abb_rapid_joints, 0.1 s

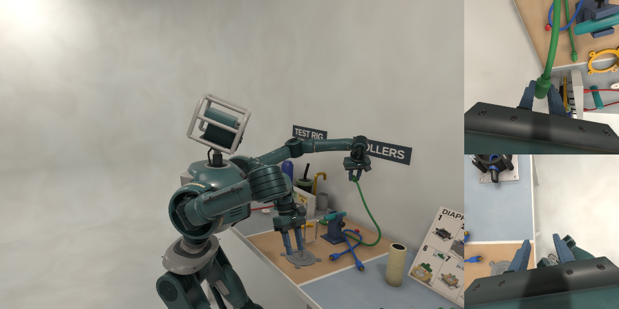R joints 123 19 -109 126 -83 81 -47, 350 -71 177, 29 -19 -94, -52 -85 1, 45. L joints 118 49 -112 61 -101 104 -69, 532 514 282, -3 44 -90, -96 -27 -10, 25. Torso joints 348. Base. Camera 477 -1002 718, -35 91 -23, 93 36 1
T_ROB_R: MoveAbsJ [122.7,19.0,-108.8,125.6,-82.9,81.3,-47.5], vmax, fine, tool0;
T_ROB_R: g_MoveTo 45.0;
T_ROB_L: MoveAbsJ [118.1,49.2,-112.0,61.0,-100.6,103.9,-68.7], vmax, fine, tool0;
T_ROB_L: g_MoveTo 24.6;
Set_torso [348.0];
Set_base [0.0,0.0,0.0];

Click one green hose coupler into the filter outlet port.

T_ROB_L: MoveAbsJ [121.0,44.5,-111.4,59.1,-101.9,105.9,-75.0], vmax, fine, tool0;
T_ROB_L: g_MoveTo 0.3;
Set_base [0.1,0.1,0.0];
